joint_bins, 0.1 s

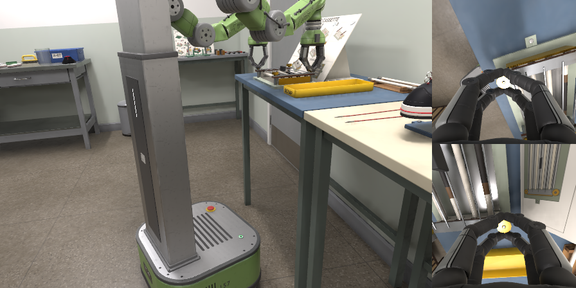R joints -14 14 31 67 121 146 160, 551 -83 888, 0 0 -100, 91 -42 0, 0, tips 19 -5 147, 18 6 146, -18 4 145, -18 -3 145. L joints -2 -8 48 76 66 -154 -152, 484 187 889, 0 0 -100, 77 -64 0, 0, tips 19 4 146, 18 -7 146, -18 -5 145, -18 6 146. Torso joints 729. Base. Camera -434 -1000 1055, 46 82 -35, 86 -51 -6

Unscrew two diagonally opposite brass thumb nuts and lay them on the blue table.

128 124 134 126 132 123 89 0 128 128 128 128 128 128 128 128 128 128 128 128 128 123 138 120 122 134 164 0 128 128 128 128 128 128 128 128 128 128 128 128 128 128 128 128
